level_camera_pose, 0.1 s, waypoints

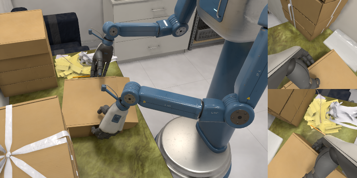R -187 896 1077, -7 55 -83, -36 76 54, 128, tips 21 -8 176, 30 142 178, 6 142 178, -18 141 173, -40 141 149. L -146 923 764, -48 67 56, 19 -54 82, 66, tips 21 -23 176, 30 -110 178, 5 -111 178, -18 -110 173, -39 -113 155. Camera 1019, 2 68 73, 100 -3 0
R453724519493555417464576554128t500500500i500500500m500500500r500500500l500500500 L464731441452567556519446582066t500500500i500500500m500500500r500500500l500500500

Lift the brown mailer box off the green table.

R454724518494554416463577552125i500497501m500496501 L463731443452566557520445581063t501499500i500502500m500504500
